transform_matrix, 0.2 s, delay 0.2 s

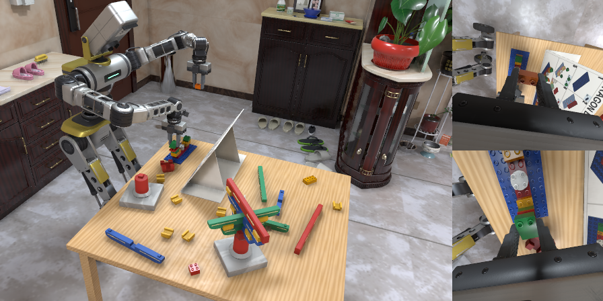R 419 35 97, -1 0 -100, 100 4 -1, 31. L 439 240 336, 0 0 -100, 100 3 0, 31. Base. Camera 1211 -1275 1011, -31 79 -52, 91 40 7
right matrix: -0.041 0.999 -0.007 0.419 0.999 0.041 0.001 0.035 0.001 -0.007 -1.000 0.097; gripper: 0.031
left matrix: -0.028 1.000 0.003 0.439 1.000 0.028 0.003 0.240 0.003 0.003 -1.000 0.336; gripper: 0.031
base: 0.000 0.000 0.000

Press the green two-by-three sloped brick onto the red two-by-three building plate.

right matrix: -0.039 0.999 -0.005 0.420 0.999 0.039 0.003 0.035 0.003 -0.005 -1.000 0.094; gripper: 0.000
left matrix: -0.028 1.000 0.003 0.439 1.000 0.028 0.003 0.240 0.002 0.003 -1.000 0.336; gripper: 0.021
